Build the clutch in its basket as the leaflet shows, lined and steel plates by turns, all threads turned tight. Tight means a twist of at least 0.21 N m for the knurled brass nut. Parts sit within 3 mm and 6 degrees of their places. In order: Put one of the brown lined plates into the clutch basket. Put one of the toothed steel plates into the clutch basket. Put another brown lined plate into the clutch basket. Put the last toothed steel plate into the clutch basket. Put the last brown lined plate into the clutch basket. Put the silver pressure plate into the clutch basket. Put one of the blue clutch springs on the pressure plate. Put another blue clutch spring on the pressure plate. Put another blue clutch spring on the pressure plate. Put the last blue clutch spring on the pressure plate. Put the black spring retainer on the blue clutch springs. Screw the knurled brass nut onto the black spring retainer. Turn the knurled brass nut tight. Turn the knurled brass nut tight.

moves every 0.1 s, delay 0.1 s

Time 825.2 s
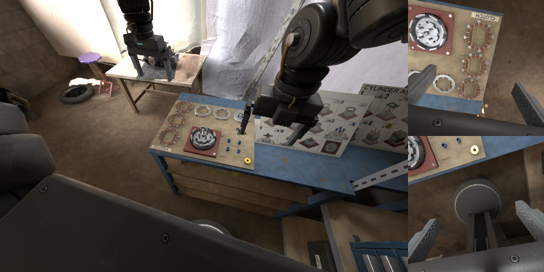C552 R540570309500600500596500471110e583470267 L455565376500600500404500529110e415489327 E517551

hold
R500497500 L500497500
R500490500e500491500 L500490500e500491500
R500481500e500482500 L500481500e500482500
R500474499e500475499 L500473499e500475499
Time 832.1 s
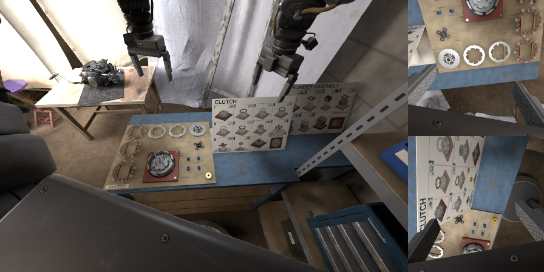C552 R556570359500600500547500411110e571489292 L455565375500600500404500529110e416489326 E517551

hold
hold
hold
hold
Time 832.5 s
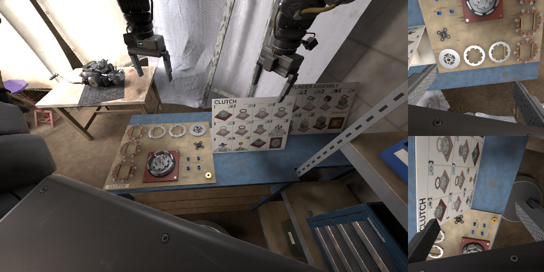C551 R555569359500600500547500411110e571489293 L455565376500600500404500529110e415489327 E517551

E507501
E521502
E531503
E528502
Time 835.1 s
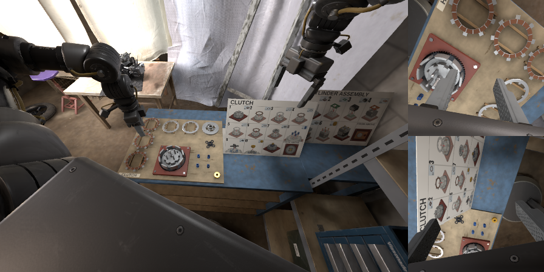C552 R571569351500600500535500406110e578489284 L429619353501600500474500597053e376531331 E524552

L464546478500520500500e471545470
L466545479500519500500e474536469
L474542483501514500500e483524476
L483537489e492515486
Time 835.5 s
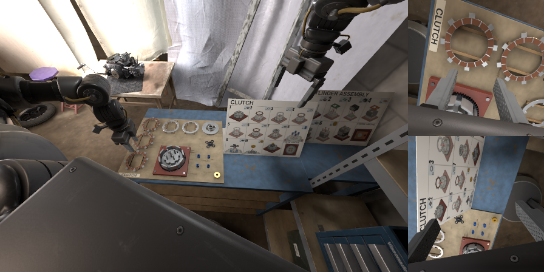C552 R571569351500600500535500406110e578489283 L415637344500600499501501600053e365548319 E524552

Re499500500 L492528494e498509496
L497518498e501505500
L500509499500501500500e501502501
L500503500e501500500
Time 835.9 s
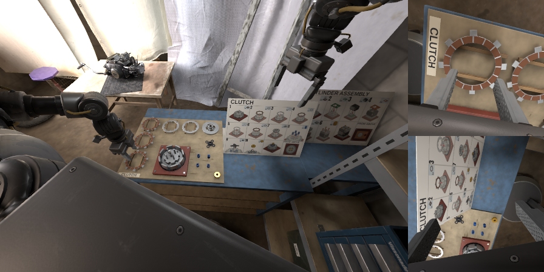C552 R571569351500600500535500406110e578489283 L410649341500600500507500600053e362552316 E524552

L500500500500500500500e501500500
Le501500500
hold
hold
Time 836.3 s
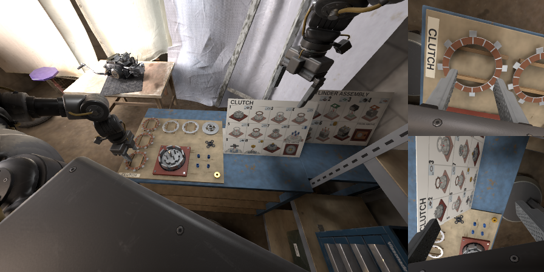C552 R571569351500600500535500406110e578489284 L410650341500600500507500600053e363552317 E524552

hold
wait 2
L501499499
hold
hold
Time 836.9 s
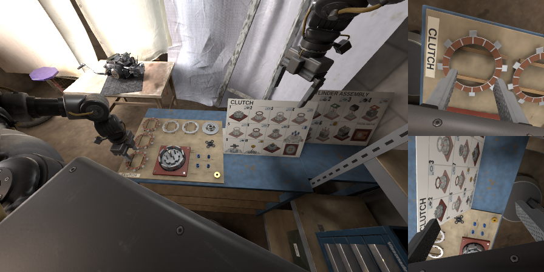C552 R571569351500600500535500406110e578489283 L410650341500600500507500600053e363552317 E524552

hold
L500508498
L500516496
L500524495
L500526497e505508506
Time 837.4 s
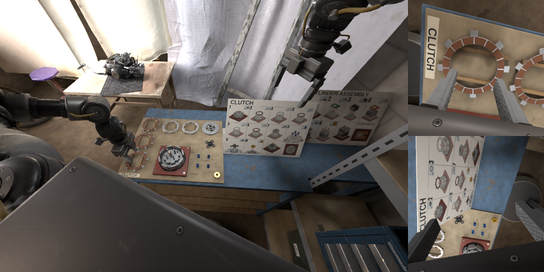C552 R570569351500600500535500406110e578489284 L410651341500600500507500600053e363553318 E524552

L500524499e505510505
L500518500
L500510500
L500503500500500500512
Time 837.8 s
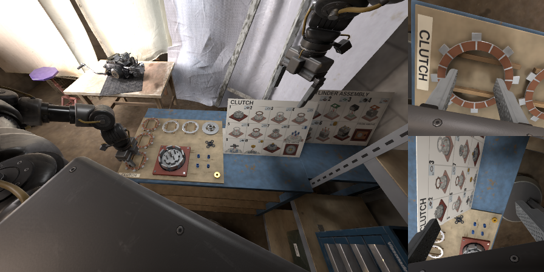C552 R571569351500600500535500406110e578489283 L410662340500600500507500600053e365556320 E524552

L500500499
hold
hold
hold
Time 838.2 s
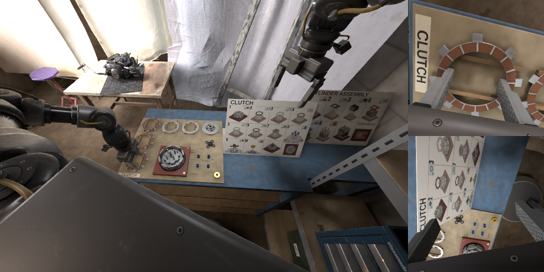C552 R570569351500600500535500406110e578489284 L410663340500600500507500600063e365556321 E524552

hold
L500489500
L500477500
L501462500
L504453500500501500500
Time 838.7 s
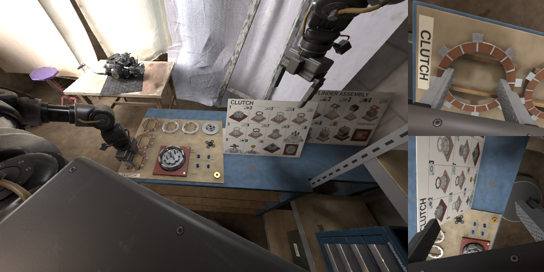C552 R571569351500600500535500406110e578489283 L410660340500600500507500600063e364555319 E524552

L515449500500503500500
L528451500500506500500
L544463500500507500500
Re500500500 L556477501500507501500e540485551
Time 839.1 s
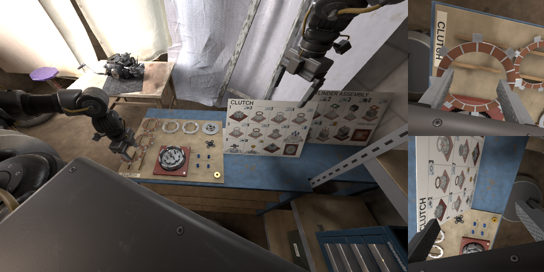C552 R571569351500600500535500406110e578489284 L415641340501600500511500599063e363552318 E524552

L564490500499507501500e554479562
L564496500499508500500e564476559
L563499499500508500500
L560501499500507500500
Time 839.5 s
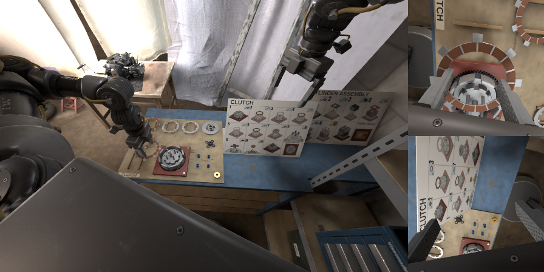C552 R570569351500600500535500406110e578489283 L438634340500600500520500598063e382545338 E524552

L550508499500505500500
L537515500
L520518500
L507516500500500499500
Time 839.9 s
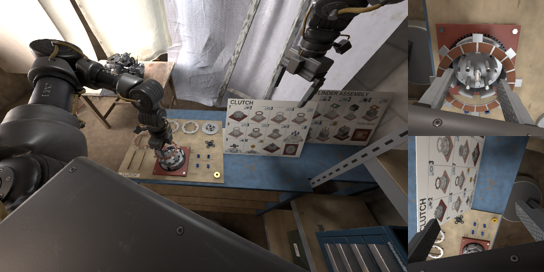C552 R570569351500600500535500406110e577489284 L457637340499600500527500596063e404544353 E524552

hold
L499503499
hold
hold
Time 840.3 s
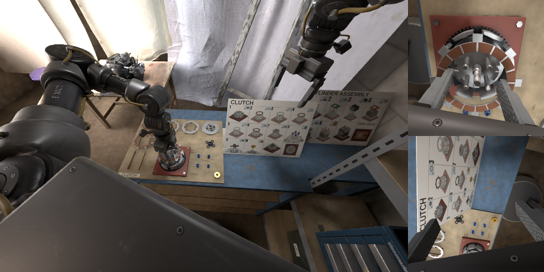C552 R571569351500600500535500406110e578489283 L459641340500600500527500596063e407547353 E524552

hold
hold
L500501500
L499506501
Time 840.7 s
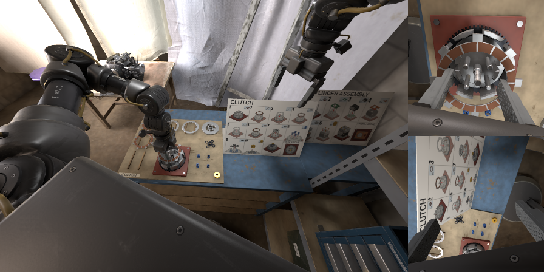C552 R570569351500600500535500406110e578489283 L459641339500600500527500596063e406547353 E524552

L499511502500499500500
L499513502
L500513502
L500513500
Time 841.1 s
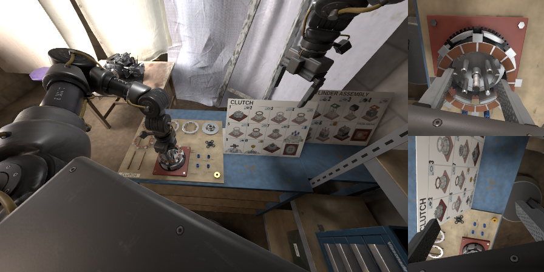C552 R570569351500600500535500406110e578489283 L459645340500600500526500597063e406550354 E524552

L500513500e503506501
L500512500
L501509500
hold
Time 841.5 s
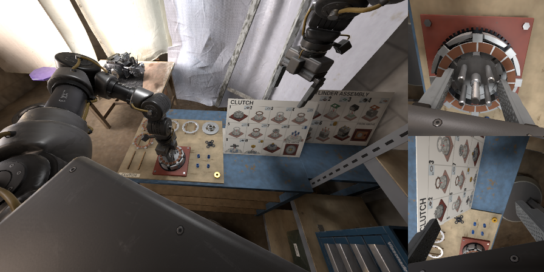C552 R571569351500600500535500406110e578489283 L459650340500600500526500597063e407552354 E524552

hold
hold
L500500499500500500493
hold
L500500500
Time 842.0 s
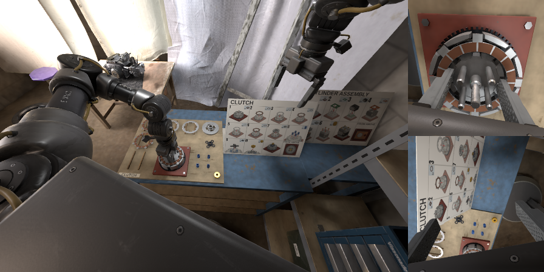C552 R571569351500600500535500406110e578489283 L459651340500600500526500597063e407553354 E524552

hold
hold
hold
L500488500
L500475500
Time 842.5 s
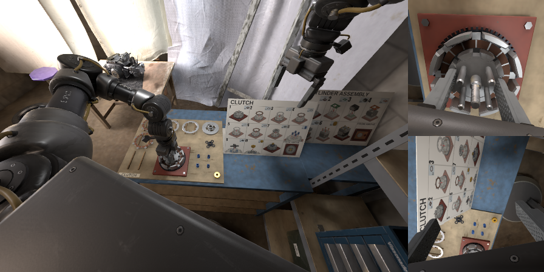C552 R570569351500600500535500406110e578489283 L459651340500600500526500597056e407553354 E524552

L500461501
L499456505500499500488
L495467523500497500500
L491484542500494500500e485485492
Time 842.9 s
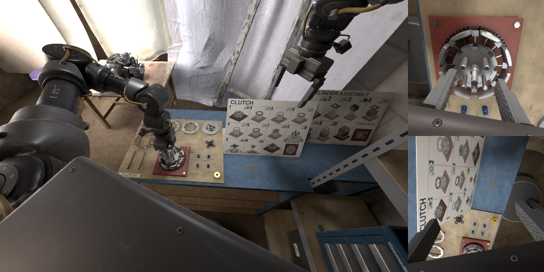C552 R570569351500600500535500406110e578489283 L459639341500600500526500597056e405545353 E524552

L488499555499492500500
L487506560500490500500
L488510559500490500500
L488510559501490500500
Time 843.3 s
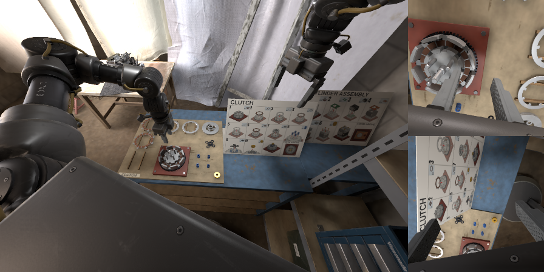C552 R571569351500600500535500406110e578489283 L455636359500600499516501599044e400542350 E524552

L489510559501490500500
L489510559501489501500
L489512557501490501500
L489514554501490500500e526508510
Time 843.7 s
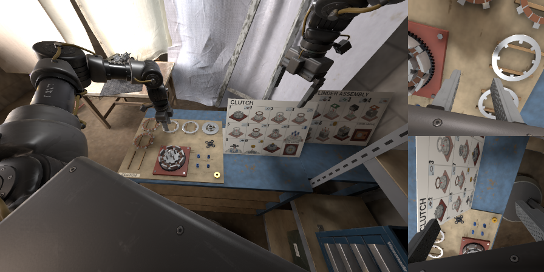C552 R571569351500600500535500406110e578489284 L450639382500600499503501600044e404545353 E524552

Re500500500 L491519542501492500500e524510510
L494521530501495500500
L498519515
L499517506
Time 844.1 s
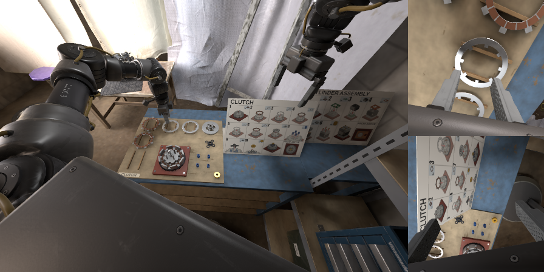C552 R571569351500600500535500406110e578489283 L447646399500600499492501600044e413548356 E524552

hold
L500504500
hold
hold
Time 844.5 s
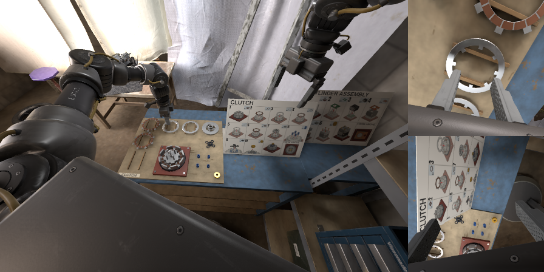C552 R570569351500600500535500406110e578489283 L447650400500600500492500600044e415551357 E524552

hold
L501507500
L502516500
L502524499
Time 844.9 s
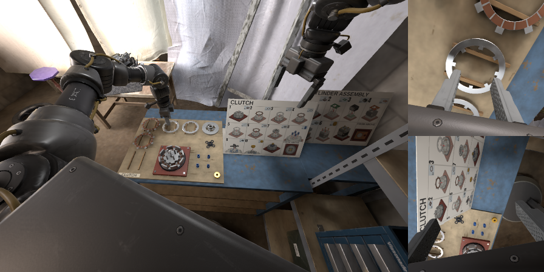C552 R571569351500600500535500406110e578489284 L447651401500600500492500600044e415552357 E524552

L501526499500501500500
L500522500
L500517500
L500509500
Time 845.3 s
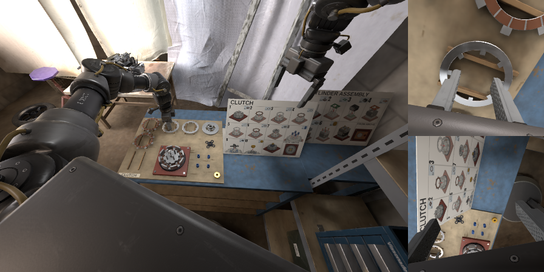C552 R570569351500600500535500406110e578489283 L447661400500600500493500600044e418558357 E524552

L500503499500500500511
L500500500
hold
hold
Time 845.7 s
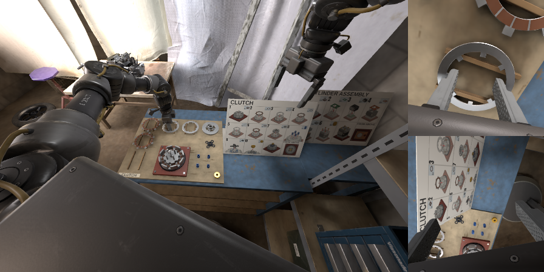C552 R570569351500600500535500406110e578489283 L447662400500600500493500600052e418560357 E524552

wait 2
L500491500
L500480500
L501467500
L501459497
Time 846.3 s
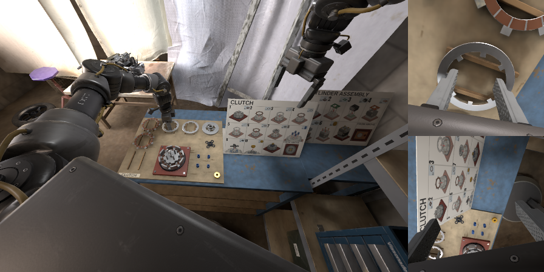C552 R571569351500600500535500406110e578489283 L447659400500600500493500600052e417558357 E524552

L502452491500501500500e485468496
L504451482500502500500
L506459469500503500500
L508470457500503500500
